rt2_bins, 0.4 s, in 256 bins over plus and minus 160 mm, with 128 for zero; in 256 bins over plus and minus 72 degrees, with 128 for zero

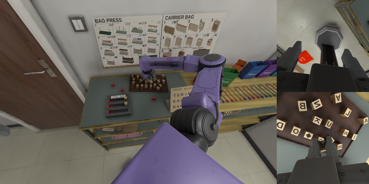R 455 -548 103, 4 -34 -94, -12 -94 33, 17. L 427 176 406, 0 0 -100, 0 -100 0, 94. Head -46 51. Camera 103 -55 686, 44 -45 -78, -72 -69 0

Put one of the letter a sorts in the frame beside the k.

0 132 178 130 157 145 185 255 128 128 128 128 128 128 0 128 128
